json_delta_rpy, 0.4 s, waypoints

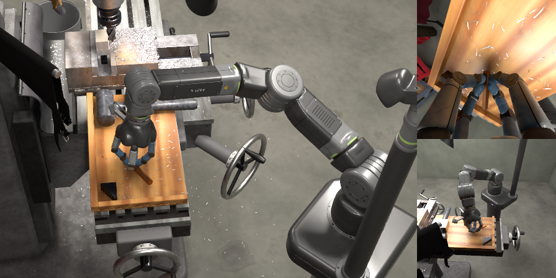R 541 326 37, 1 18 -98, -82 -57 -11, 9, tips 0 -13 144, 13 3 145, 2 12 145, -15 -2 144. Camera -231 1131 1481, 35 -53 -77, -80 -60 5

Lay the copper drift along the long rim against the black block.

{"arm": {"position": {"x": 57.4, "y": 9.5, "z": -0.9}, "rotation": {"roll": 1.2, "pitch": 0.6, "yaw": -29.8}, "grip": 0.00, "thumb": {"thumb_x": 1.0, "thumb_y": 15.0, "thumb_z": -9.0}, "index": {"index_x": -24.9, "index_y": -9.5, "index_z": -17.5}, "middle": {"middle_x": -6.8, "middle_y": -26.2, "middle_z": -18.3}, "ring": {"ring_x": 21.0, "ring_y": 10.0, "ring_z": -14.0}}}
